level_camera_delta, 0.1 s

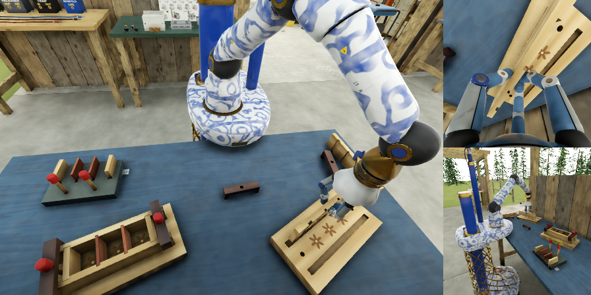R 306 465 248, -3 100 7, 55 8 -83, 8, tips 0 -17 147, 7 7 144, -5 7 144. Base. Camera 570, 3 72 69, 100 -4 0

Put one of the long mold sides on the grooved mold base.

R500506500500500500492t500516492i490491493m510490492 B500500500
